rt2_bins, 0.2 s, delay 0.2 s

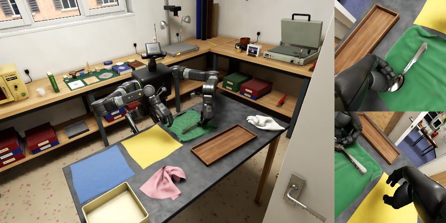R 500 -208 111, 0 0 -100, 99 16 0, 30, tips 15 24 124, 24 69 125, 6 69 125, -10 40 66, -21 39 59. L 563 29 43, -40 2 -92, -83 42 37, 0, tips 15 -40 123, 22 -54 124, 6 -49 124, -10 -43 56, -22 -42 51. Base. Camera 1319 -738 823, -70 46 -54, 59 80 -8

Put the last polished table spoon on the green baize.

0 128 128 128 128 128 128 176 128 128 128 128 128 128 128 128 128 128 128 128 128 128 128 128 128 127 128 128 128 255 128 128 128 128 128 128 128 128 128 128 128 128 128 128 128 128 128 128
